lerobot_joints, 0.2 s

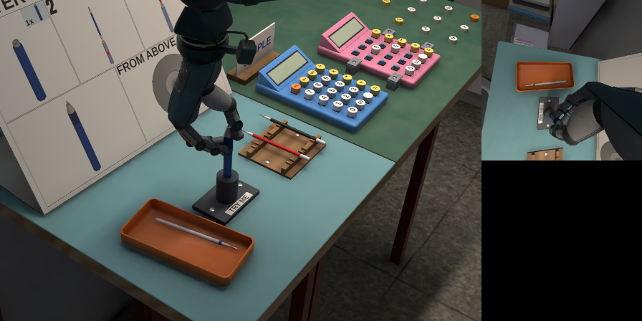R joints -14 29 83 68 -40, 554 109 118, -36 -49 -80, 47 64 -60, 11, tips 15 34 124, 22 60 125, 3 59 125. Torso joints 489. Camera 70 752 735, 45 -63 -63, -79 -61 5
{"j1.pos": -13.6, "j2.pos": 29.3, "j3.pos": 82.6, "j4.pos": 68.2, "j5.pos": -40.0, "grip.pos": 11, "thumb_x.pos": 15.1, "thumb_y.pos": 33.8, "thumb_z.pos": 123.8, "index_x.pos": 22.0, "index_y.pos": 60.2, "index_z.pos": 125.5, "middle_x.pos": 3.4, "middle_y.pos": 58.7, "middle_z.pos": 125.4, "t1.pos": 489.3}

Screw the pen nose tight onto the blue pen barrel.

{"j1.pos": -11.5, "j2.pos": 29.5, "j3.pos": 82.3, "j4.pos": 68.3, "j5.pos": -13.9, "grip.pos": 0, "thumb_x.pos": 15.9, "thumb_y.pos": 45.3, "thumb_z.pos": 120.4, "index_x.pos": 20.7, "index_y.pos": 49.9, "index_z.pos": 121.7, "middle_x.pos": 4.2, "middle_y.pos": 55.0, "middle_z.pos": 124.0, "t1.pos": 489.3}
